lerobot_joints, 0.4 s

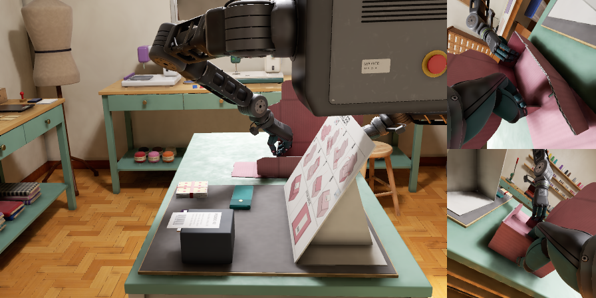R joints 33 39 -54 82 96 -50 -68, 517 -120 851, 5 22 -97, 17 96 23, 4, tips 14 40 122, 21 58 125, 4 59 123, -13 61 120. L joints 82 37 -119 89 84 -14 -45, 574 109 875, 46 6 -89, 0 100 6, 0, tips 14 -38 123, 20 -49 123, 5 -53 125, -13 -56 121. Torso joints 440. Base. Camera -870 338 1362, 95 -3 -31, -4 -100 -3
{"right_j1.pos": 33.5, "right_j2.pos": 38.7, "right_j3.pos": -53.6, "right_j4.pos": 82.0, "right_j5.pos": 96.3, "right_j6.pos": -50.3, "right_j7.pos": -68.1, "right_grip.pos": 4, "right_thumb_x.pos": 13.6, "right_thumb_y.pos": 40.2, "right_thumb_z.pos": 122.3, "right_index_x.pos": 21.4, "right_index_y.pos": 58.4, "right_index_z.pos": 124.9, "right_middle_x.pos": 3.7, "right_middle_y.pos": 59.4, "right_middle_z.pos": 123.3, "right_ring_x.pos": -13.3, "right_ring_y.pos": 61.2, "right_ring_z.pos": 119.8, "left_j1.pos": 82.0, "left_j2.pos": 37.4, "left_j3.pos": -119.2, "left_j4.pos": 89.4, "left_j5.pos": 84.2, "left_j6.pos": -14.5, "left_j7.pos": -45.3, "left_grip.pos": 0, "left_thumb_x.pos": 14.4, "left_thumb_y.pos": -38.2, "left_thumb_z.pos": 123.3, "left_index_x.pos": 19.6, "left_index_y.pos": -49.4, "left_index_z.pos": 123.4, "left_middle_x.pos": 4.8, "left_middle_y.pos": -53.0, "left_middle_z.pos": 124.6, "left_ring_x.pos": -12.9, "left_ring_y.pos": -55.6, "left_ring_z.pos": 120.8, "t1.pos": 440.4, "forward.pos": 0.0, "left.pos": 0.0, "turn_left.pos": 0.0}

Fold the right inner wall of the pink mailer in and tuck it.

{"right_j1.pos": 26.0, "right_j2.pos": 37.2, "right_j3.pos": -45.3, "right_j4.pos": 77.6, "right_j5.pos": 112.5, "right_j6.pos": -50.3, "right_j7.pos": -86.6, "right_grip.pos": 0, "right_thumb_x.pos": 15.5, "right_thumb_y.pos": 56.0, "right_thumb_z.pos": 116.4, "right_index_x.pos": 20.6, "right_index_y.pos": 46.9, "right_index_z.pos": 120.4, "right_middle_x.pos": 4.4, "right_middle_y.pos": 49.6, "right_middle_z.pos": 118.1, "right_ring_x.pos": -12.9, "right_ring_y.pos": 58.8, "right_ring_z.pos": 118.7, "left_j1.pos": 81.5, "left_j2.pos": 37.3, "left_j3.pos": -119.4, "left_j4.pos": 88.8, "left_j5.pos": 84.3, "left_j6.pos": -14.6, "left_j7.pos": -45.0, "left_grip.pos": 0, "left_thumb_x.pos": 21.0, "left_thumb_y.pos": -70.3, "left_thumb_z.pos": 107.2, "left_index_x.pos": 19.7, "left_index_y.pos": -32.5, "left_index_z.pos": 114.4, "left_middle_x.pos": 5.0, "left_middle_y.pos": -41.5, "left_middle_z.pos": 118.4, "left_ring_x.pos": -11.8, "left_ring_y.pos": -50.9, "left_ring_z.pos": 119.0, "t1.pos": 440.1, "forward.pos": 0.0, "left.pos": 0.1, "turn_left.pos": 0.0}
